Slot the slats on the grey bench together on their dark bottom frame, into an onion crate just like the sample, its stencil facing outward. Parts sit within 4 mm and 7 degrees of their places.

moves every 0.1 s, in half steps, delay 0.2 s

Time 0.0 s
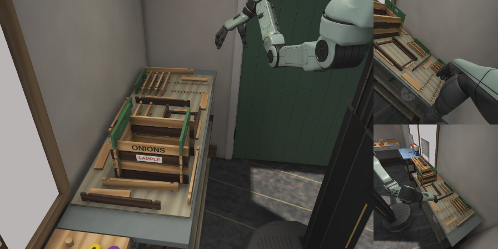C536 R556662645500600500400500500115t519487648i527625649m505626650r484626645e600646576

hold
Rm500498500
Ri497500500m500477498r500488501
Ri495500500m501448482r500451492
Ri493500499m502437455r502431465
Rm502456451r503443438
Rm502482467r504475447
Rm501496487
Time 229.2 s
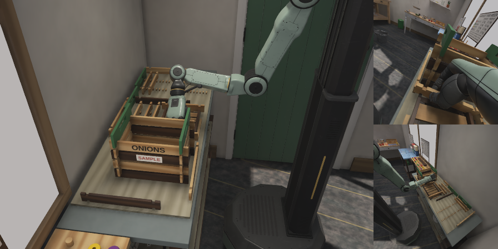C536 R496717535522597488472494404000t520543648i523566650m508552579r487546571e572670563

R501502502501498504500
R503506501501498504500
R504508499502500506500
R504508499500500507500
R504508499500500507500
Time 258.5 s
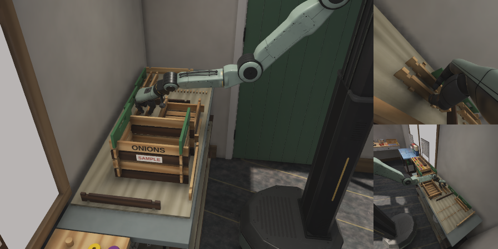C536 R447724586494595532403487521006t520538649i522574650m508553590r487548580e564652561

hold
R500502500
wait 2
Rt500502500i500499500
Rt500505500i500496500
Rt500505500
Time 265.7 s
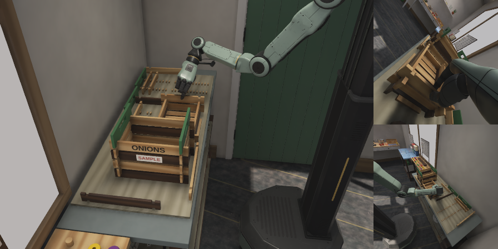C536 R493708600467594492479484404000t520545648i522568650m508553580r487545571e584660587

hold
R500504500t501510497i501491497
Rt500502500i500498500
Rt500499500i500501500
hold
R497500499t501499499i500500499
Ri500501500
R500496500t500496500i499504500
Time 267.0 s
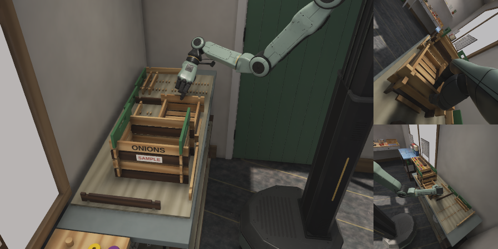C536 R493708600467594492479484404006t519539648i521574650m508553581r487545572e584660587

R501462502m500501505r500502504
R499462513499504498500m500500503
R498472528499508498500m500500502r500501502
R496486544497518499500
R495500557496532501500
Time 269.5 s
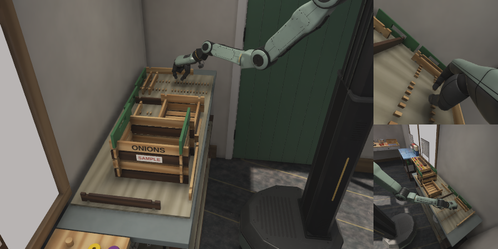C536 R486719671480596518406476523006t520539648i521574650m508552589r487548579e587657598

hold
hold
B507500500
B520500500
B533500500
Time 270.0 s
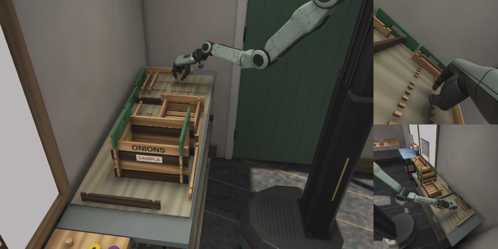C536 R486719671480596518406476523006t520539648i521574650m508552589r487548579e586657598

B543500500
B549500500
B551500500
B548500500
B541500499
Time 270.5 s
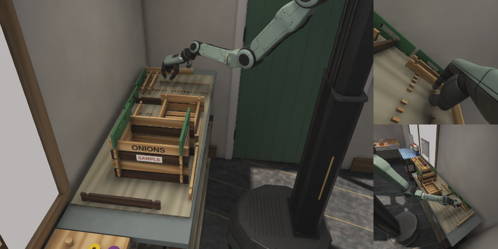C536 R464720673480596518406476523006t520539648i521574650m508552589r487548579e563657601

B531500499
B519500500
hold
hold
hold
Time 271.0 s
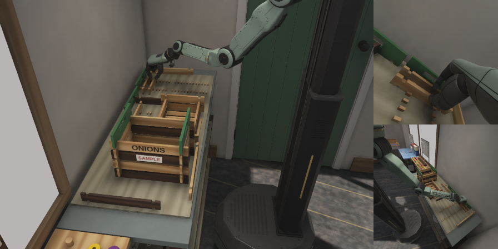C536 R447720675481596518405477523006t520539648i521574650m508552589r487548579e549657603

hold
hold
hold
hold
hold
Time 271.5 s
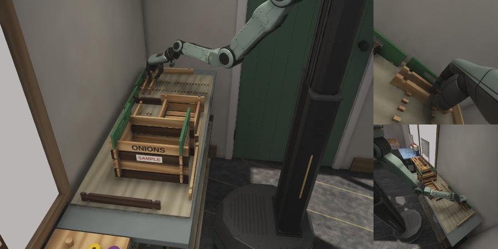C536 R448720675480596518406476523006t520539648i521574650m508552589r487548579e549657602

hold
hold
R499512498
R500520500
R500524500
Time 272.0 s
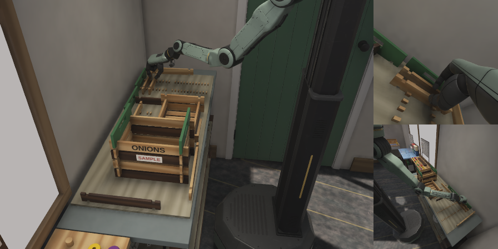C536 R448720675480596518406476523006t520539648i521574650m508552589r487548579e549657603

R502524499
R502522499
R500514500
R500506500
hold
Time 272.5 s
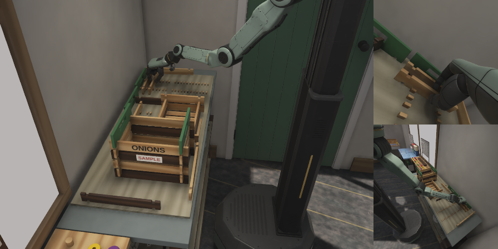C536 R448726675480596518406476523006t520539648i521574650m508552589r487548579e548656604

R500500500
hold
Ri500499500
Rt500503500i500496500
hold
Rt500503500i501495500
Rt500503500i501495500
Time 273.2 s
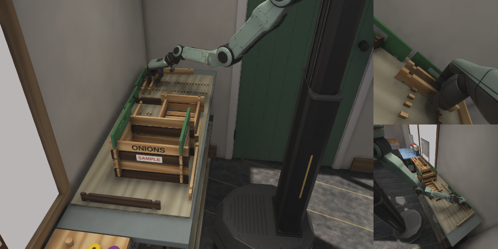C536 R448726675480596518406476523002t520541648i521571650m508552589r487548579e548656604

hold
Rt500501500
Rt501507498i501492497m500500498r500500498
Rt501513495i502486494m500500496r500500496
Rt501515495i502485494
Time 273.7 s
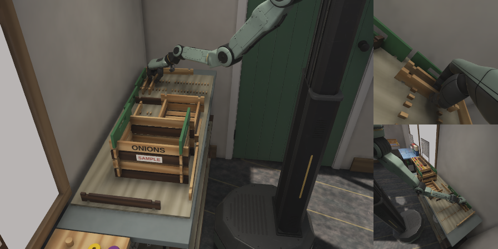C536 R448726675480596518406476523000t520542648i522567650m508552589r487548579e548656604

Rt501516495m500500496r500500496
Rm500500496r500500497
Rm500500496r500500497
Rt502515495m500500496r500501497
hold
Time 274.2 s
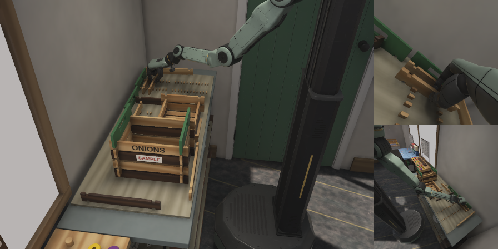C536 R448727675480596518406476523000t520543648i522566650m508553582r487548573e548656604

Rm500500497r500497499
Rr500497499
hold
Rr500499500
hold
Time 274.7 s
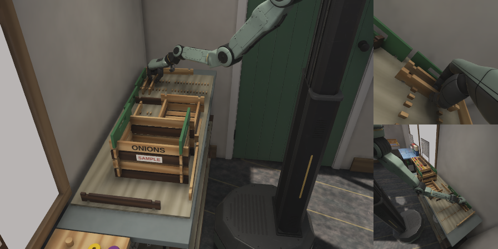C536 R448727675480596518406476523000t520543648i522566650m508553578r487546571e548656604

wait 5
R500478500
R499452498
R501426494500496500500
R504410485500490500500
R508404470500482500500
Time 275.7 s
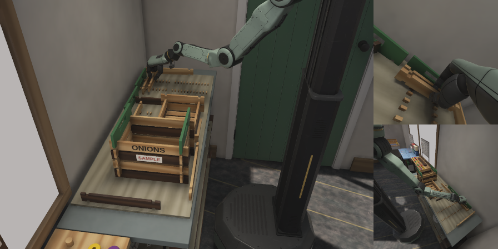C536 R448717675480596518405476522000t520543648i522566650m508553578r487546571e550657602

R513410452499474498500
R520428430499468498500
R524448411499464498500
R528470393501460497500
R531486382501460497500
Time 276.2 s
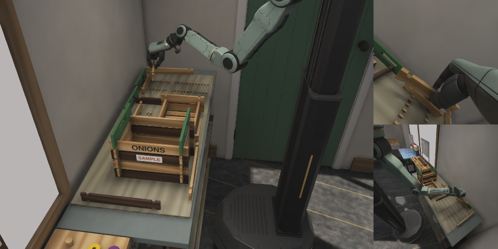C536 R452695659476596514403476498000t520543648i522566650m508553578r487546571e555662597

R532496376498458497500
R532500376498458497500
R532502376499458498500
R530502375499456498500
R532502376498456497500
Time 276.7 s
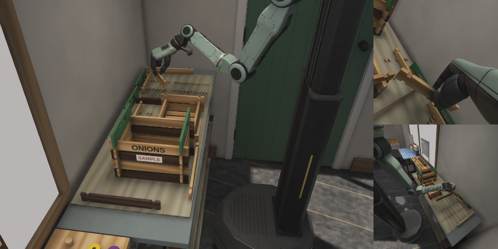C536 R461693626474596506410478461000t520543648i522566650m508553578r487546571e563669585

R532502376498458497500
R530502375498458497500
R530502375498458497500
R530500375498458497500
R530500375499458498500
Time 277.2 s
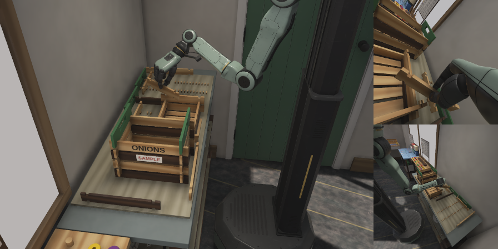C536 R470693591476597497432481430000t520543648i522566650m508553578r487546571e569672575

R532502374499456498500
R532502376499456498500
R531504379498460497500
R529506383498464497500
R525514398499472498500
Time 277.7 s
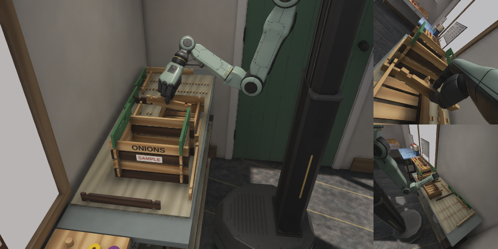C536 R479694558480597490463483409000t520543648i522566650m508553578r487546571e572674567

R521520418497484499500
R515524444497492499500
R507524468497496499500
R503518486
hold
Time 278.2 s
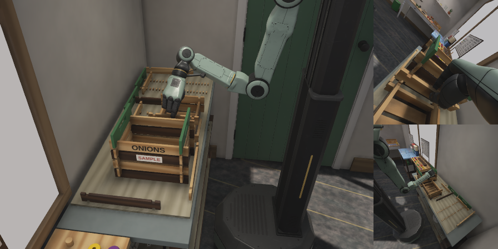C536 R484699538483598487476483404000t520543648i522566650m508553578r487546571e576675563

R500500500
hold
hold
R500504500
R499508498503500501500
R499510498504500499500
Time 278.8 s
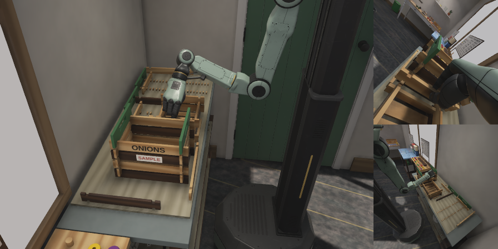C536 R484700538483598486476482404000t520543648i522566650m508553578r487546571e577675563

R499510498504500499500
R499512498504502499500
R502512499
R502510499
R500510500
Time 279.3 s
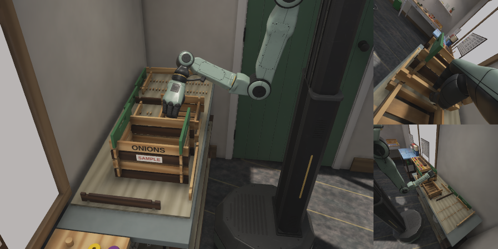C536 R484703537483598490476486404000t520543648i522566650m508553578r487546571e578675562

R500512500
R500512500
R500510500
R501510502
R501510502
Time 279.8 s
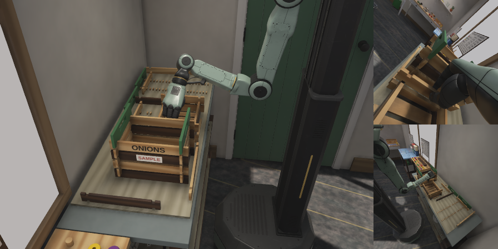C536 R484706537483598490476486404000t520543648i522566650m508553578r487546571e578675562

R500510500
R500508500
R500506500
R500504500
hold
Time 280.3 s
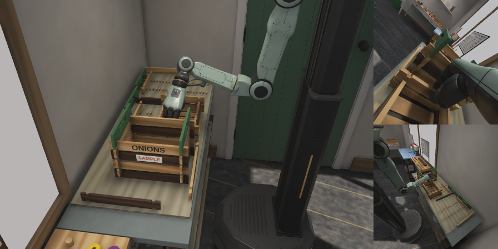C536 R484709537483598490476486404000t520543648i522566650m508553578r487546571e579675562

hold
Rt501508497i501492497
R500504500t500501500i500499500
Rt500499500i500501500
R500502500
R500498500t500499500i500501500
hold
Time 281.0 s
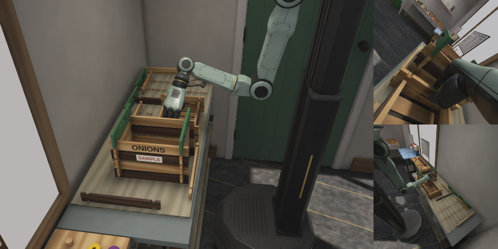C536 R484709538483598490476486404000t519541648i522568650m508553578r487546571e579675562

Rt501497500i500503500
R500498500
Ri499503500m500500501r500500501
Rt499500500i499503500m500499506r500501505
R500496500m500500505r500501505
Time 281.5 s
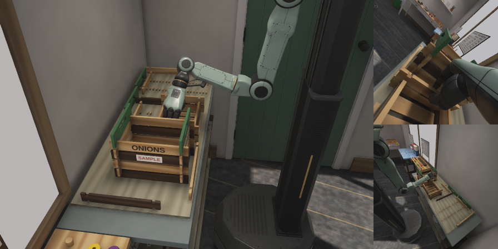C536 R484709538483598490476486404004t520538648i522571650m508553578r487546571e579675562

R500480500m500500503r500502505
R498464501m500500503r500502504
R496460512501500502500r500501503
R495462528501500504500m500500503r500501502
R492470552501500509500m499500503
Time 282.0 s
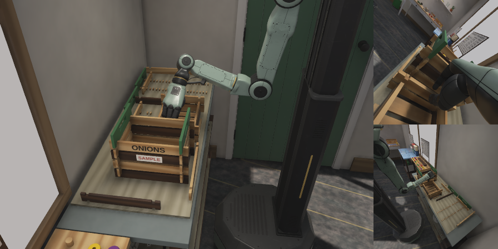C536 R484702539482598490476486404005t519539648i521574650m508552585r487548578e577675563

R489480576502500513500
R487490594504498519500m500500503
R484496608506498527500m500501502
R484500615508500529500
R484502615506502530500
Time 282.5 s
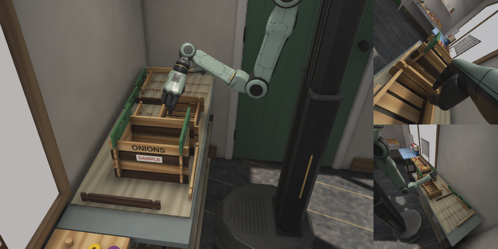C536 R480697557469595492479484404005t519539648i521574650m508552589r487549579e576675566

R484502615506500530500
R483504616508500529500
R480506616508500529500
R482510615508500529500
R484520611508502529500
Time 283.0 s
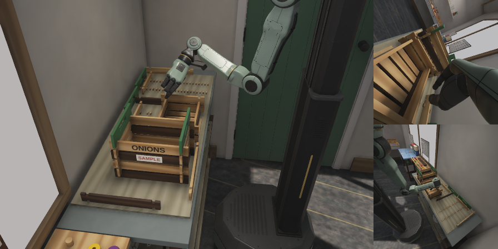C536 R475697589444582495483483403005t519539648i521574650m508553589r487549579e574673574

R485534602508502529500
R489550583507502524500
R490562563506502523500
R492568542505500518500
R497568524505500511500
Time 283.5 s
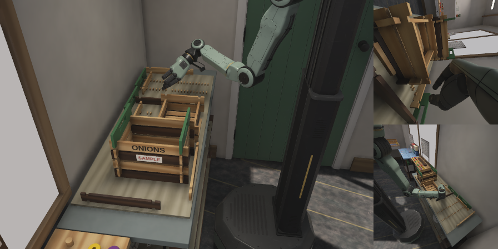C536 R470705617424565499487484402005t519539648i521574650m508553589r487549579e570671585

R500554510503502505500
R501538504501502502500
R500520500
R500506500
hold
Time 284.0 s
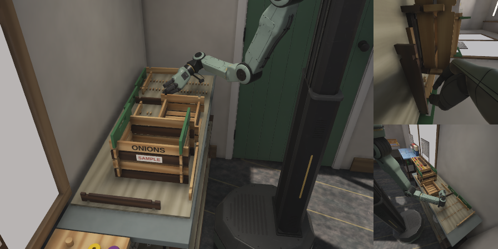C536 R469719622419558500489485402005t519539648i521574650m508553589r487549579e569670588

hold
R500510500
R500522500
R500526500
R500526500
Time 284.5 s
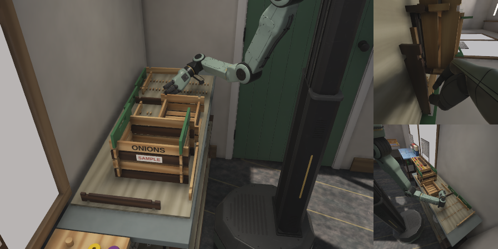C536 R469722622419558501488485402005t519539648i521574650m508553589r487549579e569669588

R500520500
R500514500
hold
R502502499
hold
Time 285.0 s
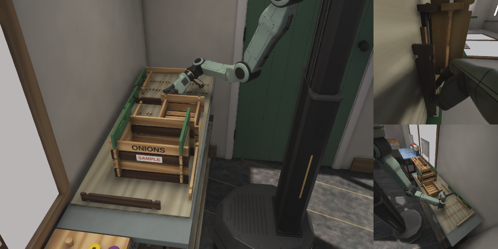C536 R469727622419558501488485402005t519539648i521574650m508553589r487549579e568669589

hold
Ri500499500
Rt500504500i500496500
hold
Ri500496500
Rt500503500i500496500
Rt500503500i500495500
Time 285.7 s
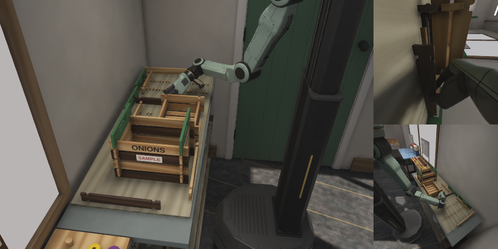C536 R469727622419559501488485402000t519542648i521570650m508553589r487549579e568669589

Rt501503499i501496499
Rt502511496i502489495m500500497r500500497
Rt502519493i503482492m500500496r500500496
Rt502520493i503481492m500500496
Rm500500496r500500497
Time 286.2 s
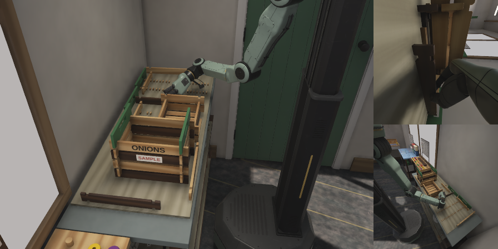C536 R469727622419559501488485402000t519544648i522567650m508553587r487549577e568669589

Rm500500496r500500497
Rm500500496r500500497
Rt503519493m500500496r500501497
Rm500500496r500501497
Rr500496499
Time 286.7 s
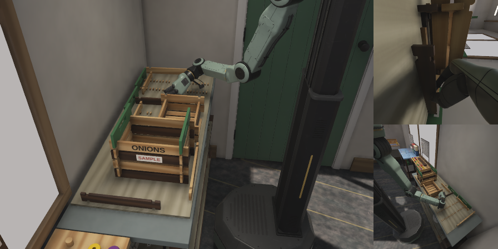C536 R469727622419559501488485402000t519544648i522567649m508553581r487549572e568669589

Rr500497499
Rr500497500
hold
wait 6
R504482499
R509464499500502500500
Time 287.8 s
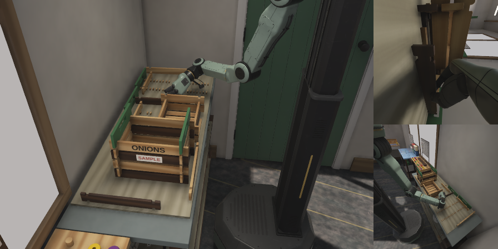C536 R469727622419559501488485402000t519544648i522567650m508553578r487545571e568669589

R513448501502512496500
R512438504502522492500
R511432502500526490500
R510432500499530488500
R509430496500532490500
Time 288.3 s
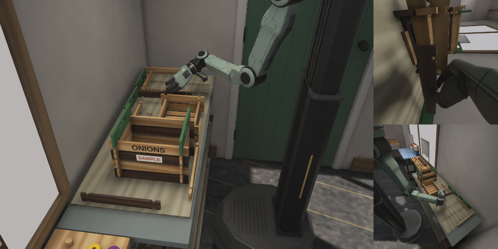C536 R472712623424563512474487404000t519544648i522567650m508553578r487545571e575673580

R507430485502534492500
R506430474502536492500
R506430459503538493500
R506432445504542495500
R506438438505540497500
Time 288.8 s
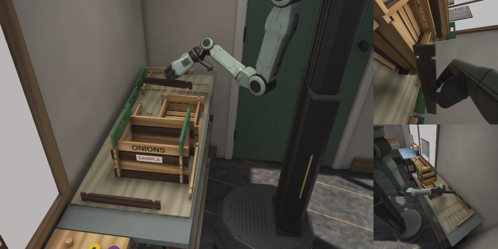C536 R475693618439570537442492419000t519544648i522567650m508553578r487545571e584675567

R509450438504534499500
R511462442504532499500
R513468445506530498500
R514476447506526498500
R517482447506522498500
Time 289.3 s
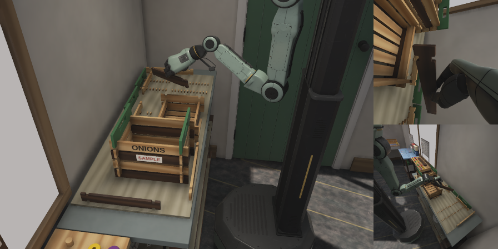C536 R478680603457569558418498443000t519544648i522567650m508553578r487545571e596676558

R518484449508522497500
R519488450508522497500
R522494451508522497500
R525500451509522499500
R525500451509522499500
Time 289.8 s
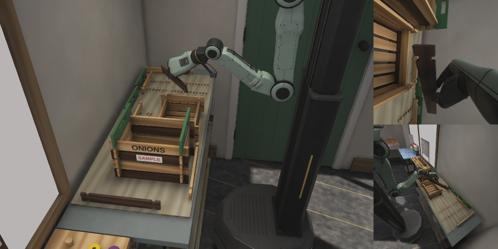C536 R484676589473565571408504462000t519544648i522567650m508553578r487545571e602675560

R528504452509524499500
R530512452510524500500
R532518454513524501500
R533520453514524503500
R541534450510528508500
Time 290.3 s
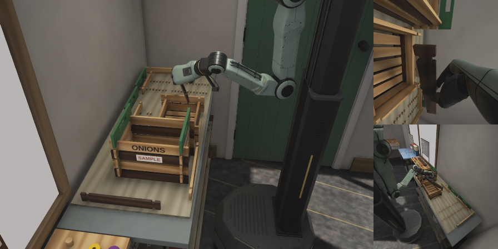C536 R493678576490558581401505484000t519544648i522567650m508553578r487545571e602675564

R550548449506530515500
R549552454498524518500
R542550466491518518500
R530540480491514516500
R520530486492510510500
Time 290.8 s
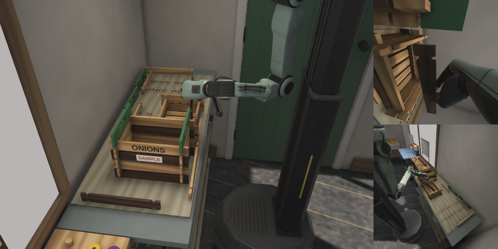C536 R506689564500555583401490506000t519544648i522567650m508553578r487545571e602675569

R512518492493504505500
hold
hold
hold
R500502500502502499500
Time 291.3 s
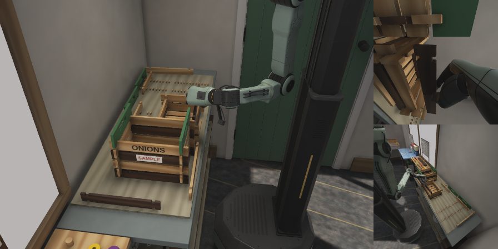C536 R509694562500559581402485510000t519544648i522567650m508553578r487545571e603675571

R498508501502504499500
R498510501502504499500
R500510500504504499500
R500510500
R499512498502502499500
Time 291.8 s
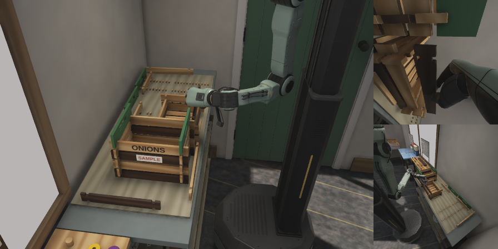C536 R509696562503557582402486513000t519544648i522567650m508553578r487545571e602675570

R500512500
R500512500
R500512500
R500510500
R500510500
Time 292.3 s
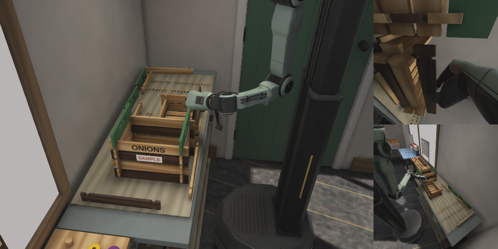C536 R509699562504556583402486514000t519544648i522567650m508553578r487545571e601675569

R500510500
R500512500
R500510500
R500510500
R500508500
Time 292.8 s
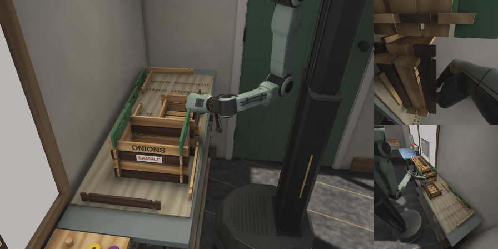C536 R509702562504556583402486514000t519544648i522567650m508553578r487545571e601675570

R500504500
hold
R500502500
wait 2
Rt502511497i502490497
R500502500t500501500i500499500
Rt500499500i500501500
hold
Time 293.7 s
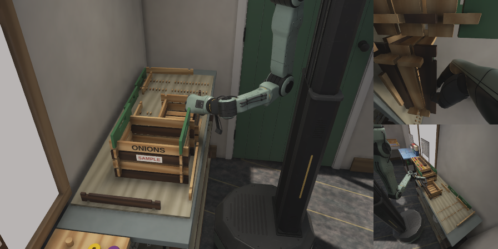C536 R509703562504556583402486514000t519544648i522568650m508553578r487545571e601675570

R500498500t501499499i500500499
Rt501499500i500501500
R500498500t500497500i499503500
Rt500498500
Rm500500501r500500501
